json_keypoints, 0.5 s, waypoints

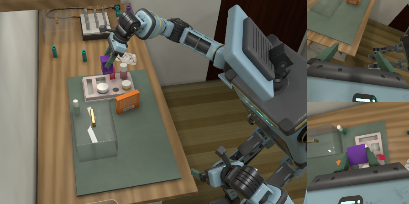R 564 -540 215, 49 -10 -87, -22 -98 -1, 45. L 485 119 206, -8 -75 -66, -99 12 -2, 110. Base. Camera 1017 597 1155, -38 -61 -70, -87 49 4
{"right": {"points": [505.9, -527.0, 319.0, 571.5, -507.8, 215.1, 557.2, -571.3, 214.8]}, "left": {"points": [494.6, 209.1, 285.2, 420.6, 126.7, 205.5, 549.7, 111.3, 207.5]}, "base": [0.0, 0.0, 0.000]}

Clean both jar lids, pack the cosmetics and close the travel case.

{"right": {"points": [506.3, -607.0, 278.8, 572.0, -589.7, 175.0, 557.9, -650.7, 174.9]}, "left": {"points": [494.6, 209.5, 285.1, 420.6, 127.1, 205.4, 549.6, 111.8, 207.3]}}
